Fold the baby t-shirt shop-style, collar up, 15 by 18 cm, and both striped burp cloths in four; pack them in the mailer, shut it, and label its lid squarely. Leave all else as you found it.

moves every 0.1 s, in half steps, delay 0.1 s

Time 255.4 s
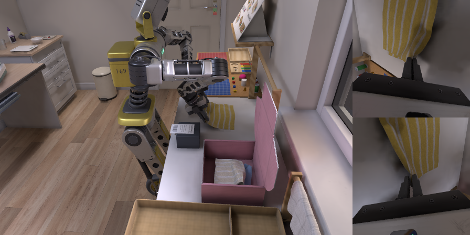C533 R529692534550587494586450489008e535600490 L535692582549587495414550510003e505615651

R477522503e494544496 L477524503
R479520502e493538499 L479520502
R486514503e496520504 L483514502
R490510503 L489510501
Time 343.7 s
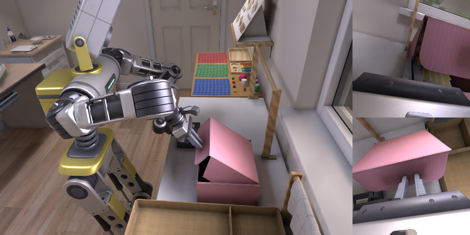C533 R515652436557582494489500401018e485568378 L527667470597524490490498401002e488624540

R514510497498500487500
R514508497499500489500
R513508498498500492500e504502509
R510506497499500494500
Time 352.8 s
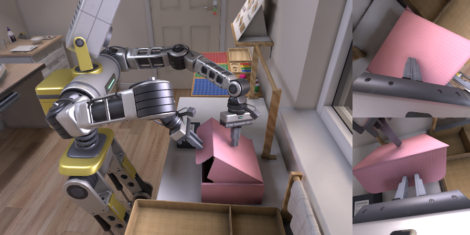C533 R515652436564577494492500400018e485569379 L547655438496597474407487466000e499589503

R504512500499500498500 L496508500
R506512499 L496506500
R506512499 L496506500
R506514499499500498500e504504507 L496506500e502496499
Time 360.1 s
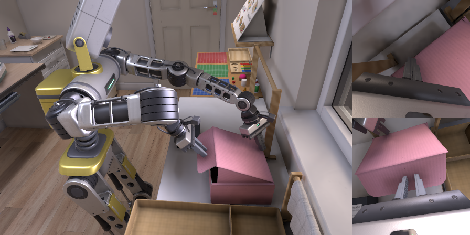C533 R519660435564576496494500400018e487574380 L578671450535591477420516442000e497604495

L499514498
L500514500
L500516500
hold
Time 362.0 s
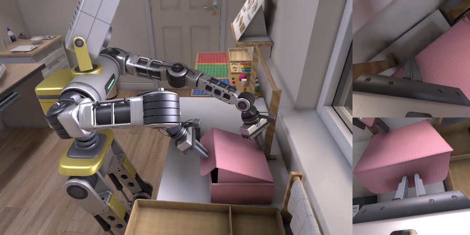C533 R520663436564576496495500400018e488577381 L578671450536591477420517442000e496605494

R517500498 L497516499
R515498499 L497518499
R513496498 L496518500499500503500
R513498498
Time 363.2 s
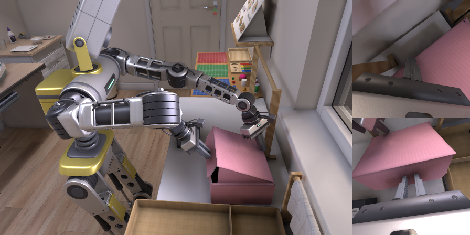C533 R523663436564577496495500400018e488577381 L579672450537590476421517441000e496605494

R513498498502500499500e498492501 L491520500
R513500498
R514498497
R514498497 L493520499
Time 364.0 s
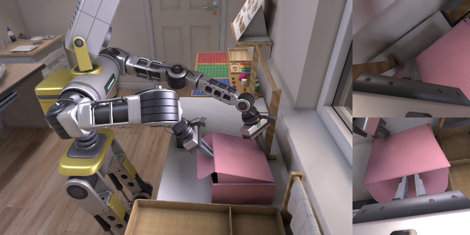C533 R525662436563577497495500400018e488575380 L579672450537590477421517441000e496606493

R521498501
R520500499501502497503
hold
R518500500 L486524498
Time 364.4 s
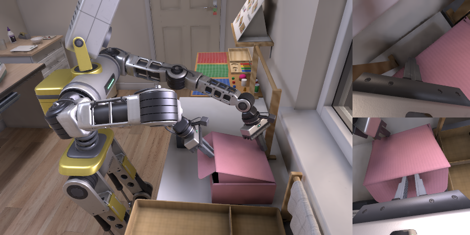C533 R526661435564577497495500400021e487575380 L579672450537590477421518441000e496606492

hold
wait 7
R505500502
R498498501
R492498502
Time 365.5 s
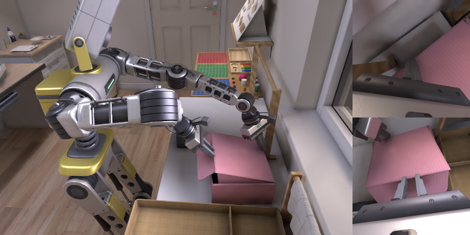C533 R526661435564577497495500400021e487575380 L579672450537590477421517441000e496606493

R489500501
R494500501 L490522498
L492520497
hold
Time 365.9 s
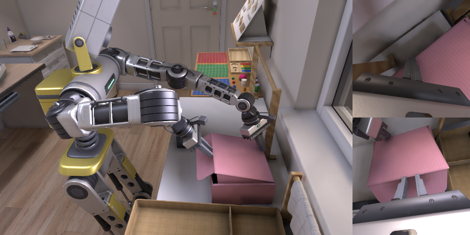C533 R524660436564577497495501400021e487575380 L579672450537590477421517441000e496606493

hold
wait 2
R504502498
hold
hold
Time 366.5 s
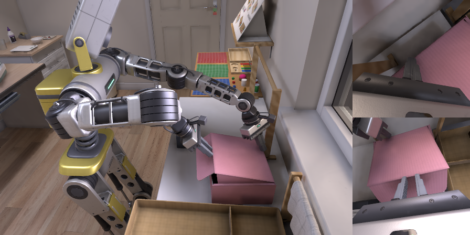C533 R525660436564577497495501400021e487575380 L579672450536590477421517441000e496606493

hold
R496504502 L492518497
R490504503499500503500 L492516497
R483504506500498504500 L490512498
R477502507500498504500 L490506498
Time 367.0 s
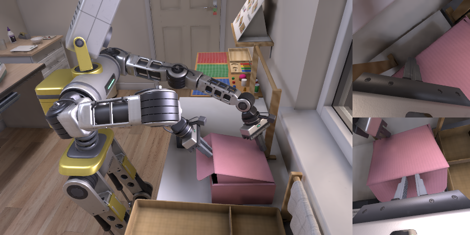C533 R523661436563577497495500400021e488575380 L579672450536590477421517441000e497605494

R470504508501500506500e502496508 L491500500
R470506508499500507500e503494514 L491494500
R472506507499500507500 L491490500501502502500
R473506505499500507500 L492484502501506502500
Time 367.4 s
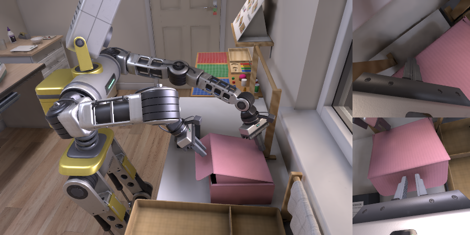C533 R518661438560580497495500400021e488574382 L577671450535591477420516442000e497603497

R477506503501500506500 L487480500501510502500
R480506501501500506500 L479480499502512504500
R482506500501500506500 L473480500503514505500
R483508502501500506500 L470480497503516505500
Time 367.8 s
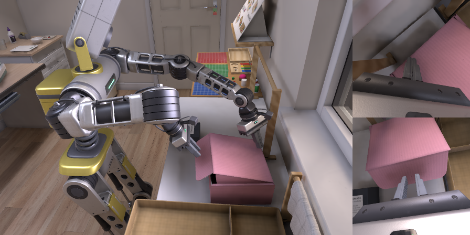C533 R512662438556583497495500400021e488575382 L574667450532591476417515447000e499599502

R485508501501500506500 L467480496503516505500
R487508500499500507500 L467482496503516505500
R488510499 L470484495503514505500
R489510501500500504500 L472488494503514505500
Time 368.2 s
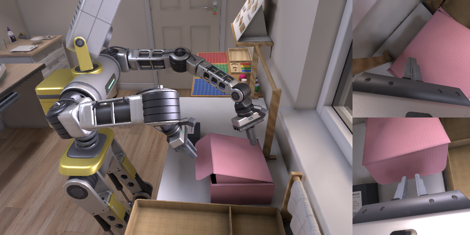C533 R509664439552585498495500400021e488575382 L567663449526593474410513458000e500594508

R489512501501500506500 L474492493503516505500e501486502
R491512500501500506500 L475492490503516505500
R493514499500500504500 L473492487503516505500
R494514501500500504500 L475492486501514506500
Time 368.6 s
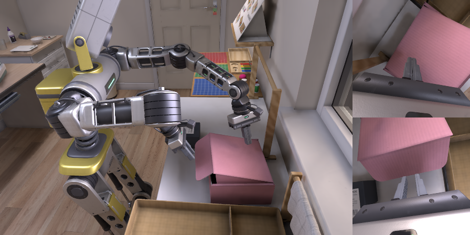C533 R507666439549587498495500400021e489577382 L562661448519595474406510469000e500590509

R494514501500500504500e502502504 L479494486501512506500
R496512500500500504500 L482496487503512505500
R500508500 L486498489502510504500
R500508500 L490500494501506502500
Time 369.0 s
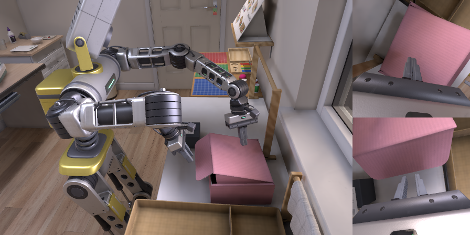C533 R505669439546589498495500400021e489578382 L557659444512596474403507479000e500590508

hold
hold
L500500500
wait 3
R498498501
hold
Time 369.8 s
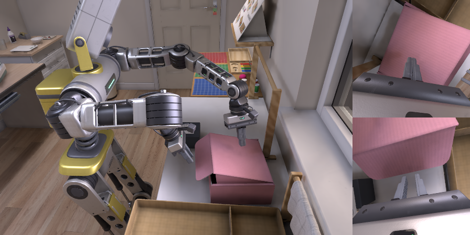C533 R505670439546589498495500400021e489579382 L555659444511596474402506481000e500590508

hold
hold
R499504498 L500498500
R498506496501500497500 L498496501
R498510496499498494500 L497494499
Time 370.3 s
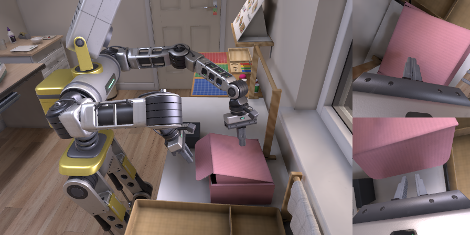C533 R505671439546589498495500400021e489579382 L555659444511596474402506481000e500590508

R498514496498498492500 L497492499
R500518496500500491500 L497492499499500498500
R501520497500500491500
R504520498499500494500 L500498500
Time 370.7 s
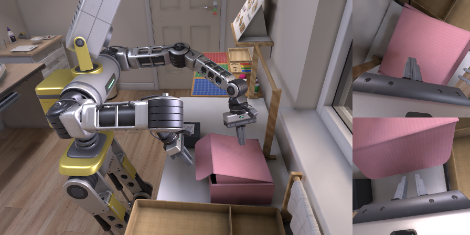C533 R505674438551586498496500400021e490583383 L555657443512596473402507481000e500589509

R506520499500500496500
R509522500e504514507
R509524500501500497500e504514507
R513522500500500496500e504514507
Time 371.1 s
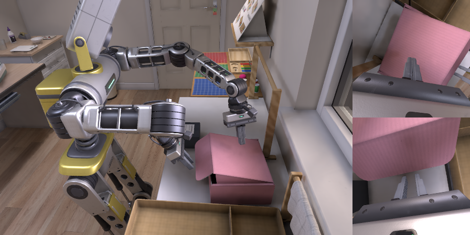C533 R506679438554584498496500400021e491587385 L555657443512596473402507481000e500589509

R515520499e502516504
R517516498501500497500e500516496
R517510498501500497500e498518487
R520504499e497516486 L498502501
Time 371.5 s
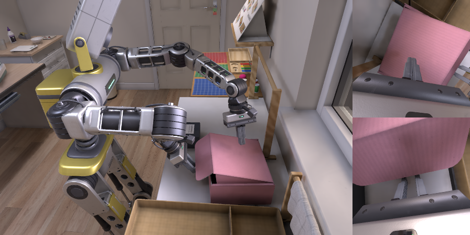C533 R509682437556583498496500400021e491590385 L555657443512596473402507481000e500589509

R520500499499500498500e497512490 L498506501
R513494500e498502492 L498504501
R507488501
R504482500
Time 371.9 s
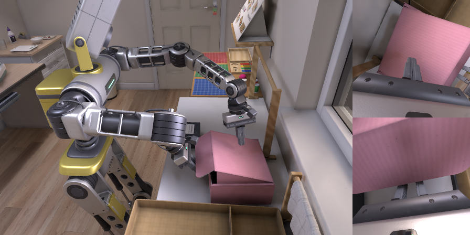C533 R513682437557582498496500400021e491592383 L554658444512596473402507481000e500589509

R502478499
R500476500
R503474501
R503476501
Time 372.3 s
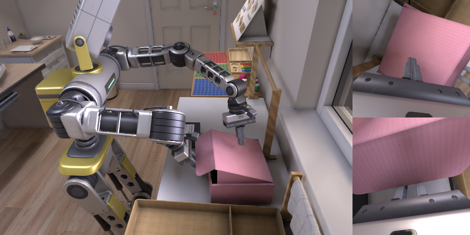C533 R514677437557582498496500400021e490588381 L554658444512596473402507481000e500589509

R503478501
R504478500
R504478500e496480497 L500502500
R504480500e497476499
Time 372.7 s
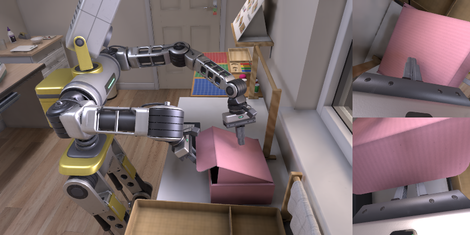C533 R514673437557582498496500400021e490585380 L554658444512596473402507481000e500589509

R506480499 L499502498
R506480499
R504484500 L498502501
R504488500 L498502501
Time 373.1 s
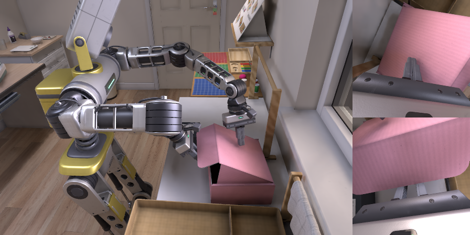C533 R515668437557582498496500400021e489581380 L554658443512596473402507481000e500589509

R504492500
hold
hold
hold
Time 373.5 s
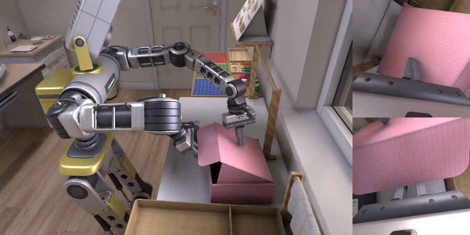C533 R516666437557582498496500400021e488580379 L554658443512596473402507481000e500589509

R500500500501500502500
R498498501500500504500
R497498499500500509500
R496500500500500513500
R495500498499500516500
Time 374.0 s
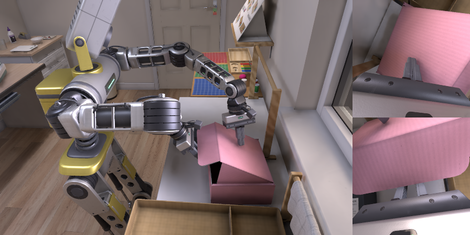C533 R515666437554584498496500400021e488579379 L554658443512596473402507481000e500589509

R493498499500500518500
R494498501502500517500
R494498501502500517500e496488496 L500504500500498500500
R494498501500500518500
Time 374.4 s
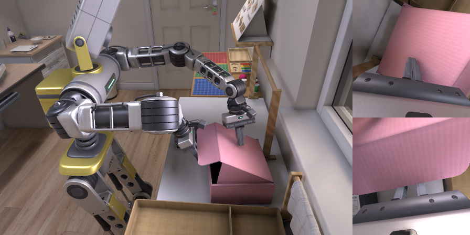C533 R514666437541591499496500400021e487577377 L554658443512596473402507481000e500589510

R494498501500500518500
R496498500500500518500
R496496500500500518500
R496496500502500517500
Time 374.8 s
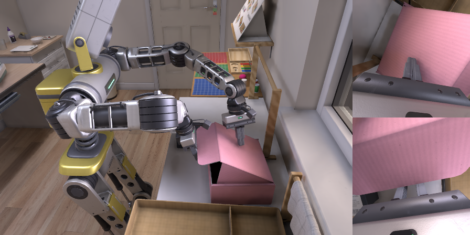C533 R512665437530595499496500400021e487576377 L554658443512596473402507480000e500589510

R496498500502500517500
R497500499501500515500 L498504501
R500502500501500511500
R504506500501500506500
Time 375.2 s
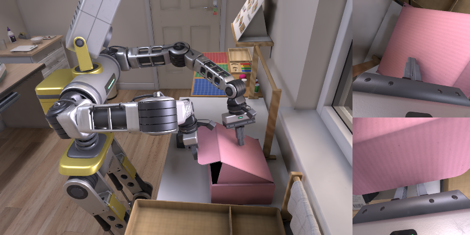C533 R511665437518598500497500400021e486577376 L554658443512596473402507480000e500589510

R507510501
R509512500499500503500
R511512499
R511510499e503502505
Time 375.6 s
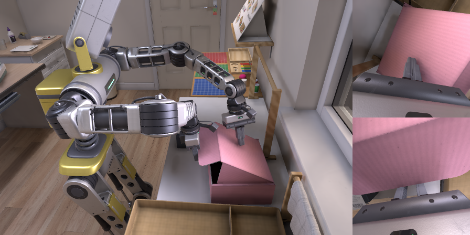C533 R511667437514599500497500400021e487579376 L554658443513595473402507480000e500589510

R511508499e503502505
R511508499e502502504
R511508499499500498500
R513506500500500496500
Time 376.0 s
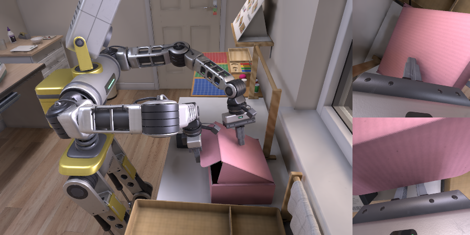C533 R513669437514599500497500400021e488580377 L554658443513595473402507480000e500589510

R513506500500500496500
R513506500499500494500
R515506499499500494500 L496508500
R515504499500500496500
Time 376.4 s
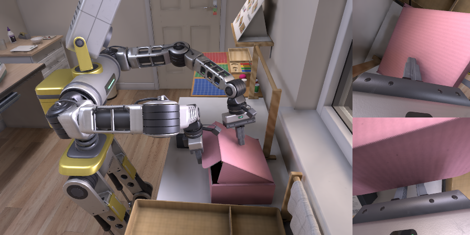C533 R515671437518598499497500400021e488581378 L554658443513595473402507480000e500589510

R513502500500500496500
R512500501500500496500
R511498499500500496500
R509498500
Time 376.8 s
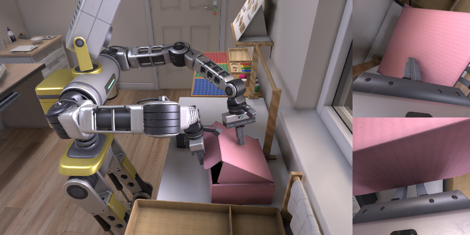C533 R517672437520598500497500400021e488581378 L554658443513595473402508480000e500589510

hold
hold
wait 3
R507496501500502500500
R509496500499502503500
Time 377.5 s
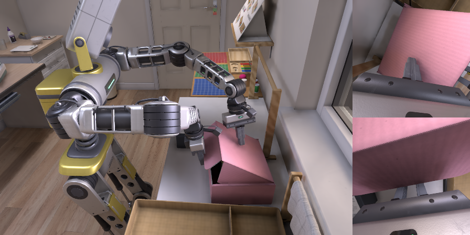C533 R517672437521598500497500400021e488581378 L555658443513595473402508480000e500589510

R509496500
R512494501500500504500
R513494500501500506500
R514494502
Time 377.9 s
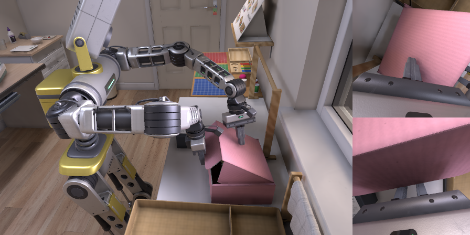C533 R518672437518598499496500400021e488581378 L555657443513595473402508480000e500589510

R514494502500502500500
R516494501
R516494501
R515494499
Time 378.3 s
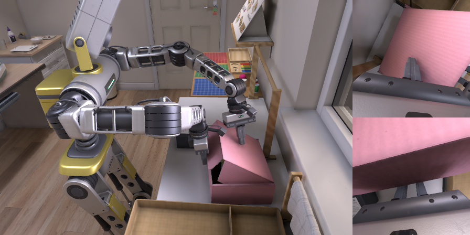C533 R519672437516599499496500400021e489582379 L555657443514595473402508480000e500588510

R515494499501500497500
R515496499
R513496500500502496500
R512496501
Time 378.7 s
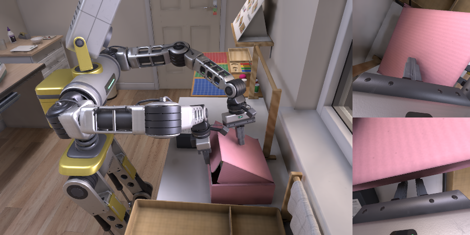C533 R522671437517599499496500400021e489582379 L554658443513595473402507480000e500589510

R512498501
R512498501501500497500
R509498500
hold
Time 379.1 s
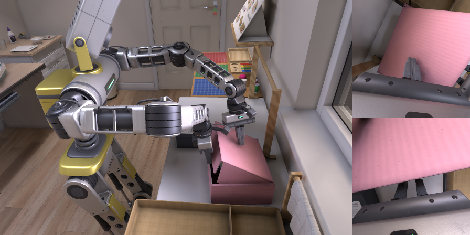C533 R524671437518598499496500400021e489582379 L554658443513595473402507480000e500589510

hold
hold
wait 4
L498510501
L496512502
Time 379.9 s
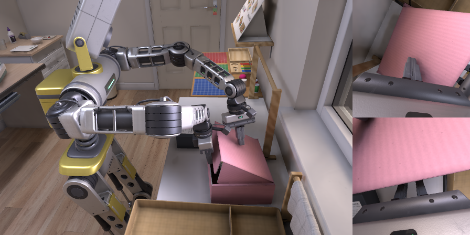C533 R524671437518598499496500400021e489582379 L554658443513595473402507480000e500589510

L496512500503502501500
R504498500499500498500 L496514500
L496516500
L496516502
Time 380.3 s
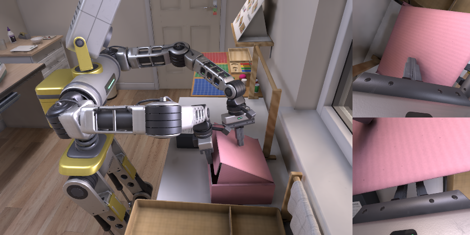C533 R524671437519598499496500400021e489582379 L554659443512596474402507481000e500589510

L496516502
L496516502
R500502500 L496510502
L496508500
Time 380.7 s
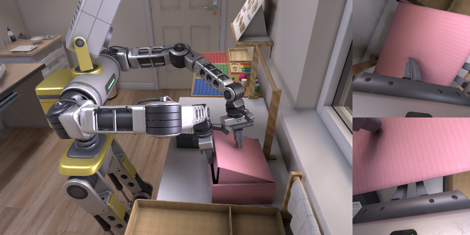C533 R524670437519598499496500400021e489582379 L553662444512596474402507481000e500590510

L496508500
L496510500
L496510500
L496508500e502498495
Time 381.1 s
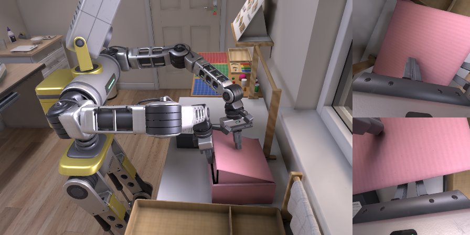C533 R524671437519598499496500400021e489582379 L552663444512596474402507481000e500591510

L496508500
L498506501
L498506501
hold
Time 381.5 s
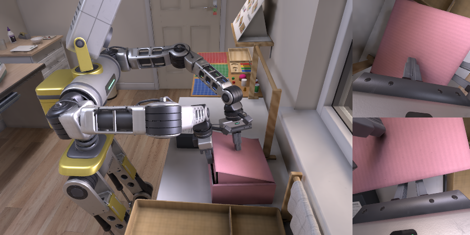C533 R524671437519598499496500400021e489582379 L552665444512596474402507481000e500591510

hold
hold
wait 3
R502500499
R497500499 L500502500
